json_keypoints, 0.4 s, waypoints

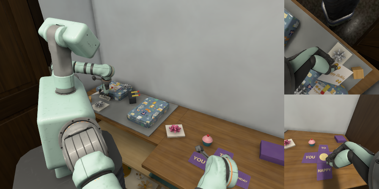R 475 -301 160, 0 56 -83, 100 -1 0, 0, tips 10 33 104, 18 39 104, 3 41 105. L 234 514 128, -38 74 -55, -25 49 83, 0, tips 13 -33 104, 17 -41 105, 4 -42 105. Base. Camera 62 -640 750, 33 80 -50, 91 -41 -5
{"right": {"points": [474.7, -368.1, 259.5, 465.2, -301.1, 159.9, 485.2, -301.3, 159.9], "thumb": [10.3, 33.4, 104.0], "index": [18.2, 38.8, 104.3], "middle": [3.4, 41.3, 105.1]}, "left": {"points": [279.6, 424.9, 194.5, 231.7, 518.7, 136.2, 236.7, 508.8, 119.6], "thumb": [12.7, -32.6, 103.6], "index": [17.0, -41.4, 104.7], "middle": [4.2, -42.0, 104.9]}, "base": [0.0, 0.0, 0.000]}

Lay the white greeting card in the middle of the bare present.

{"right": {"points": [473.9, -368.9, 259.8, 464.3, -301.8, 160.2, 484.6, -302.1, 160.2], "thumb": [11.4, 36.1, 103.5], "index": [18.1, 40.3, 104.5], "middle": [3.6, 40.1, 104.9]}, "left": {"points": [407.2, 385.4, 207.6, 320.0, 443.4, 148.2, 329.3, 437.1, 131.7], "thumb": [13.5, -40.7, 100.6], "index": [16.7, -36.2, 102.6], "middle": [3.7, -40.0, 103.8]}}
